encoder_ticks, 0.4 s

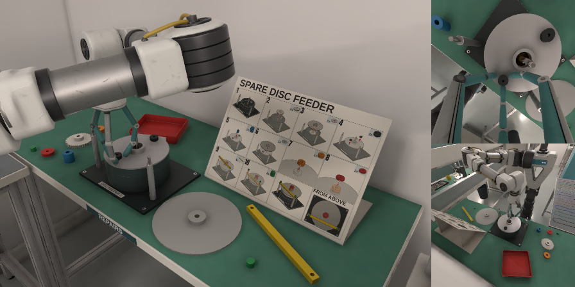R joints 104 36 -105 113 -84 79 -28, 415 -60 103, 0 0 -100, 21 -98 0, 31, tips 0 -22 199, 19 11 199, -19 11 199. Torso joints 369. Base. Camera -64 -774 627, 67 54 -51, 62 -78 0
3228,2460,853,3330,1093,2947,1733,31,0,-22,199,19,11,199,-19,11,199,369,0,0,2048

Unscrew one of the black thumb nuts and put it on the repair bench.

3256,2456,824,3334,1106,2926,2421,32,0,-22,199,20,12,199,-20,12,199,367,0,0,2048
